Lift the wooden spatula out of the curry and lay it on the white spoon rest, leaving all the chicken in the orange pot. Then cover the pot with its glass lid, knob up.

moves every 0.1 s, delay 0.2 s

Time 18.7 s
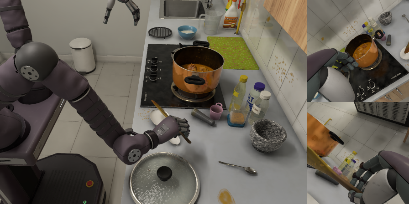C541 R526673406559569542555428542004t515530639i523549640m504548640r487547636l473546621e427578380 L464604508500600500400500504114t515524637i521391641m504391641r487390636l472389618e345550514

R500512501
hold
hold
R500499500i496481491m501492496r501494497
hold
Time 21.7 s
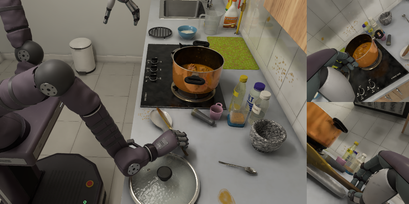C541 R527688405561568541558426536004t516531639i521550641m504549641r488547635l473546621e435590380 L464604508500600500400500504114t515524637i521391641m504391641r487390636l472389618e345550514

R500496497500491496500
R500498498499491496500t501531487i503482492r500499500
R500499499498493496500
R500499499498495497500
hold
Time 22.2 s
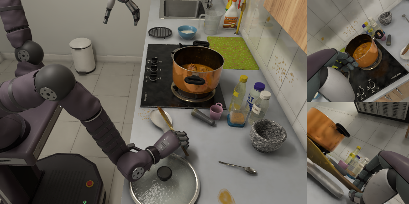C541 R527687405559566546552425541003t515531639i516551640m504548640r488546635l473546621e436592377 L464604508500600500400500504114t515524637i521391641m504391641r487390636l472389618e345550514

R499499499500499499500i501481490r500497499
hold
hold
Rt500524491i503484493m500493497 L501503492t500495502i500506500m500506500r500506500l501504502
Rt500508498i501495498m500498499r500499500 L504507483499500500500t500489502i500512500m500512500r500512500l501510503
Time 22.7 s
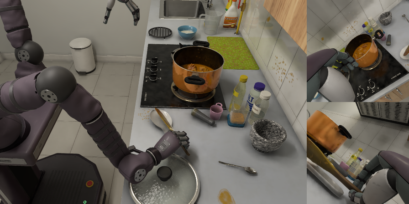C541 R527687405559565548548424544003t515532639i516551640m504549640r487546635l473546621e436594376 L464604508500600500400500504114t515524637i521391641m504391641r487390636l472389618e345550514

R498497499t500499500i499501500m500501500r500501500l500501500 L508513471498500499500t500489502i500512500m500512500r500512500l500510502
R497495498t500497500i498503500m500503500r500503500l500504500 L512518462498499499500t500495501i500501500m500501500r500505500l500505500
R493491495t500496500i499505500m500505500r500505500l500506500 L515522452497499499500t500485502i500507501m500503500r500504500l500503499
R489488492t500485500i500516500m500516501r500518500l500518500 L517525445497499499500t500495501i500504500m500502500
R484484487t500477499i502520500m500521501r500523500l500524500e491484497 L518526441496499499500t500486501i500510500m500507500r500502500
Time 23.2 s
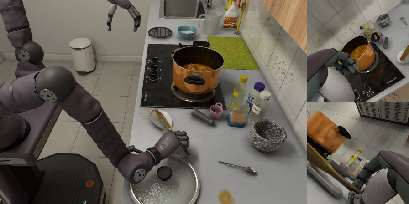C541 R527686404559565548548424544008t515529639i516552641m504550641r487547635l473548621e436593376 L466608500501600498400501504096t515513640i521402641m504402641r488402636l472400621e348549514

R480479484t500484500i502514500m501516500l500518500 L518527440496499499500t500506498i500499499m500502500
R478472478499502501500t500495500i502507500m501509499r500511500l500510500 L518527440496499499500t500498500i500503500m500503500
R478464473499503503500i503502500l500506500 L518527440496499499500t500509498i500496500m500499500
R480455467499505506500i503501500 L518526440496499498500t500505499
R481449463499507508500 L518526440496499498500
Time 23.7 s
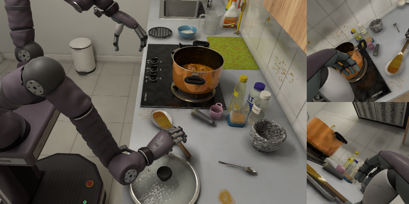C541 R520678398559565547549424544051t515508640i518573641m504574641r487574636l473574621e431585374 L475621473501600493400501502082t515505641i521409641m504407641r488405636l473402620e361548513

R480447459498509509500 L518526440496499498500
R476450456498509509500 L519526439496499499500
R471457453498509509500 L519526440496499499500
R466464450498509510500 L519526440496499498500
R462470449498509510500 L519525440496499498500
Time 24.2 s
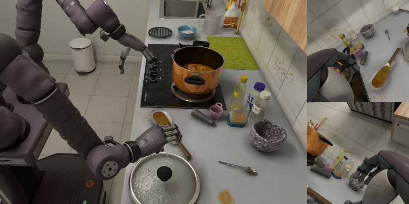C541 R511658381556573539562432539050t515509640i521574641m504575641r487575636l473578621e413566368 L483632447502599488400502501090t515510640i521406641m504406641r488405636l473402620e382550511

R460474449498509509500 L519525440496499498500
R458477448498509509500 L519525440496499499500
R458478448498509509500 L519526441496498499500
R458478448498509509500 L519526441496498498500
R458479449498509509500 L518525441496499498500
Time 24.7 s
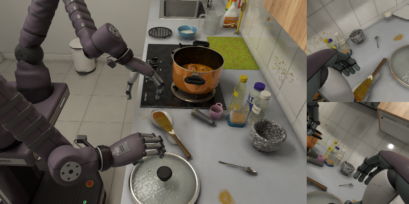C541 R495647359550581529575442532050t515509640i521574641m504575641r487575636l473578621e389555360 L492643421504599483400504499090t515510640i521406641m504406641r488405636l473402620e405557502

R460480451498508508500 L518525441496499498500
R463481455498507508500 L519526442496499499500
R468483461498506507500 L519526441496499499500e534536457
R473485467499506506500 L519526442496499499500e530537456
R479488475499505505500 L518525445496499498500e525537457
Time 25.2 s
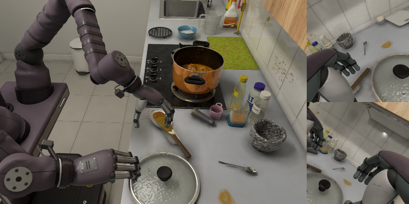C541 R478639337543588521585452523051t515509640i521574641m504575641r487575636l473578621e367552354 L500654395505598478400505497090t515510640i521406641m504406641r488405636l473402620e423568485

R484491482 L516523450e520535458
R490494490499502502500 L514521458497499498500
L512519465
L509516475498499499500
L505513482
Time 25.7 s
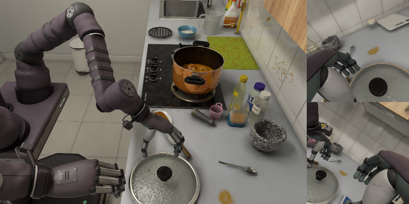C541 R470635328539590518589458519051t515509640i521574641m504575641r487575636l473578621e357551353 L507665373507596475400506496090t515510640i521406641m504406641r488405636l473402620e433583467

L503508491
L500503496
hold
L499498501499500500500
hold
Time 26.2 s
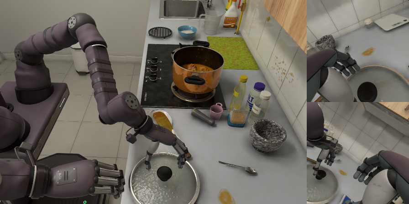C541 R470635327539590518589458519051t515509640i521574641m504575641r487575636l473578621e357551353 L510670367507596473400506495090t515510640i521406641m504406641r488405636l473402620e435590460

hold
hold
hold
R499498502 L499499503
hold
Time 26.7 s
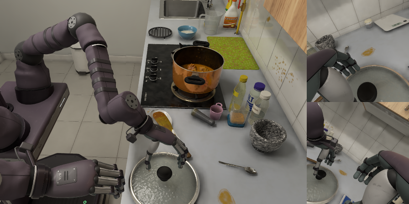C541 R470635327539590518589458519051t515509640i521574641m504575641r487575636l473578621e357551353 L510670367507596473400506495090t515510640i521406641m504406641r488405636l473402620e435590460

L499499503
L499498502
hold
hold
hold
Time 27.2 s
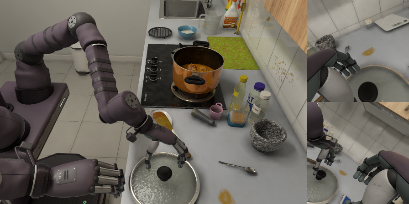C541 R470635328539590518589458519051t515509640i521574641m504575641r487575636l473578621e357551353 L510670367507596473400506495090t515510640i521406641m504406641r488405636l473402620e435589461

L499507499t500495500i500504500m500505500r500505500l500506500
L500515497
L500524497t500496500i500504500m500505500r500505500l500506500
L500528497t500499500i500499500m499500500r500504500
L499527499t500493501i500504500m500502500
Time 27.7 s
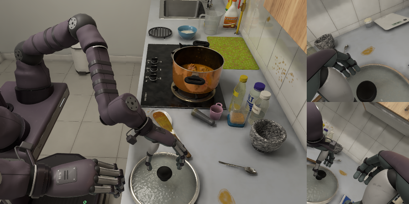C541 R470635328539590518589458519051t515509640i521574641m504575641r487575636l473578621e357551353 L510671367507596473400506495082t515506640i521409641m504410641r488409636l473407620e435590460

L499521500t500498500m500502500r500501500
L499512501t500493501i500504500m500503500
Lt500502500i500500499m500501500
Lt500502499i500500499
Li500499500
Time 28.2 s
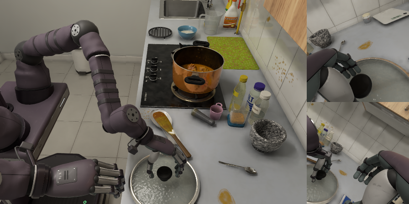C541 R470635328539590518589458519051t515509640i521574641m504575641r487575636l473578621e357551353 L510682366507596473400506495072t515500641i521413641m504413641r488412636l473410620e437595458

Li500500501
hold
Lt500489500i500512500m500512500r500512500l500513500
hold
Lt500490500i500512500m500512500r500512500l500512500
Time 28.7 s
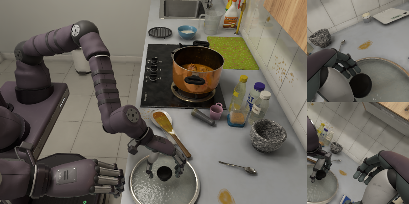C541 R470635328539590518589458519051t515509640i521574641m504575641r487575636l473578621e357551353 L510682366507596473400506495074t515503639i521414641m504414641r488413636l473411620e437596458

L499499501t500493500i500512500m500512500r500512500l500512500
Lt500495500i500512500m500512500r500512500l500512500
Lt500494500i500513500m500513500r500512500l500512500
Lt500493500i500499499m500506500r500505500l500505500
Lt500504500m500505500r500505500l500504500
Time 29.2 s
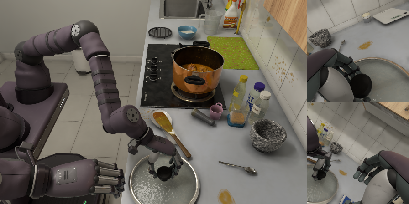C541 R470635328539590518589458519051t515509640i521574641m504575641r487575636l473578621e357551353 L510682366507596473400506495038t515487640i521433641m504436641r488435636l473434621e437596458

Lt500492499i499509497m500502499r500505500l500504500
Lt501480496i499518496m500504497
Lt502469493i499522494m500506496
Lt502472493
Lt503470493i499522493m501510497r500503500l500503500
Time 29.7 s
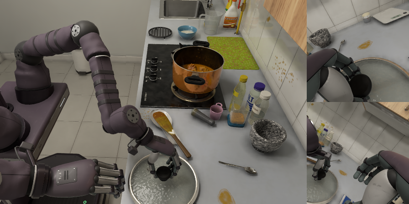C541 R470635328539590518589458519051t515509640i521574641m504575641r487575636l473578621e357551353 L510682366507596473400506495030t515484639i521436641m504442639r488444636l473441621e437596458

hold
L499493501
L499485502500500500500i497522492r500501500
L500475506
L502465511502499499500
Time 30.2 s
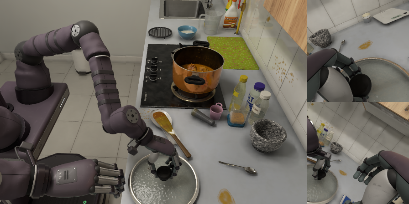C541 R470635328539590518589458519051t515509640i521574641m504575641r487575636l473578621e356551353 L510682366508596473400506495028t514483639i522437642m505442640r488447636l473444621e437596458

L504460516503499499500
L505461518503499499500
L504467518503499499500t504472493m500512495
L504475516t504473493i499516493r500502499
L502483512502500499500t502475493i499513494m500514494r501504498
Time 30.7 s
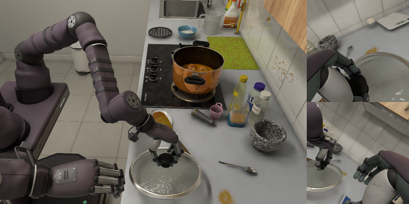C541 R470635328539590518589458519051t515509640i521574641m504575641r487575636l473578621e356551353 L511670370509597476400507494024t515480639i520442641m504441641r487446637l473444621e435589461

hold
hold
Lt500476494i500513495
hold
hold
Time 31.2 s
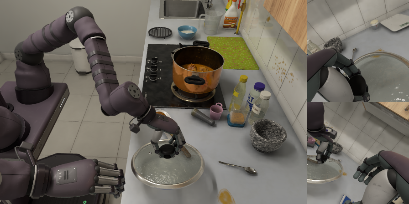C541 R470635328539590518589458519051t515509640i521574641m504575641r487575636l473578621e356551353 L513664374510597478401509494023t517480638i520443640m503441640r487446637l473444621e433585463

L500488504501499500500e501500503
L501480509502499499500e499496505
L504469518503499499500t499477494i499512495e495489509
L507463527505499498500e492484512
L510457537507498498500e491481515
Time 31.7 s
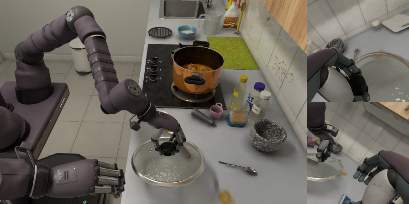C541 R470635328539590518589458519051t515509640i521574641m504575641r487575636l473578621e356551353 L513662375510597479401509493022t517480638i521444640m503441640r487446637l473444621e433585464

L512454544509497497500t499478495i498511496r501504498e490481518
L513455550510497497500
L514457553509497497500
L514460555509497498500t499479495
L515463557508497498500
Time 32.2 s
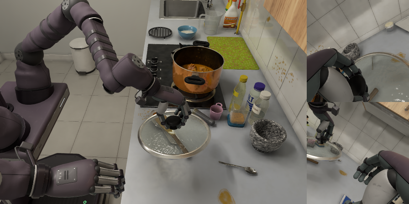C541 R470635328539590518589458519051t515509640i521574641m504575641r487575636l473578621e356552353 L519644392514599491401514492023t516480638i521444640m503441641r487445637l473444621e429577471

L515467559507496498500
L516470560506496499500t498478495i499511495r501505498
L516474561506496499500
L517477563505496499500
L517481564504496500500e496496526
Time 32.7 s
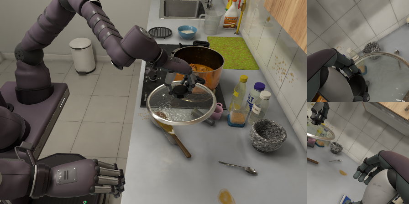C541 R470635328539590518589458519051t515509640i521574641m504575641r487575636l473578621e356552353 L526630417517599502402517488022t516480638i521444640m503441640r487446637l473444621e425570481

L518484565502496500500t498476495
L519486565501496501500
L520489566501496501500
L521492566500496502500
L521495567499496503500
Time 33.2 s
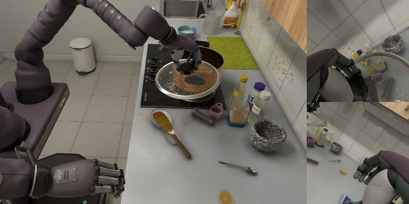C541 R470635328539590518589458519051t515509640i521574641m504575641r487575636l473578621e357552353 L534624444516598507403517483022t516480639i521444640m503441641r487445637l473444621e423568492

L522497567498496503500
L523499566498496504500
L523502565497496504500e515519517
L524504564497496504500
L522506561497497504500
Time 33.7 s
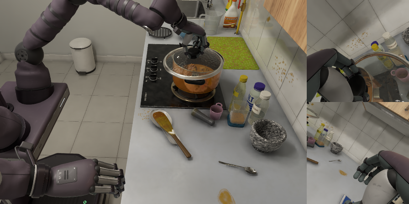C541 R470635328539590518589458519051t515509640i521574641m504575641r487575636l473578621e357552353 L544623472511599506403512477022t516480639i521444640m503441641r487445637l473444621e424571500

L521507557497497503500t498477495r501506497
L517508548497498503500
L514509540498498502500
L510510529m502514493
L506509521
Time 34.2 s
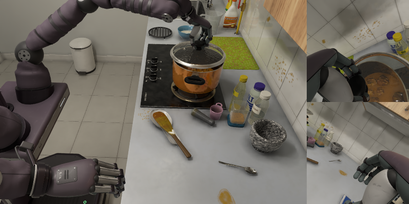C541 R470635328539590518589458519051t515509640i521574641m504575641r487575636l473578621e356552353 L553627495505600502404505473022t516480639i521444640m503441641r487446637l473444621e431581505

L503505512
L500501506500500500500
Lt498476494
Lt498475494m500515494
Lr501506496
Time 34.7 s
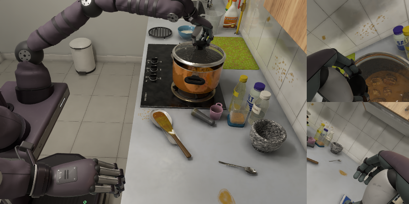C541 R470635328539590518589458519051t515509640i521574641m504575641r487575636l473578621e356552353 L556631502504600501404504472023t516480639i521444640m504441640r487446637l473444621e435586506

hold
hold
hold
L498497500
hold
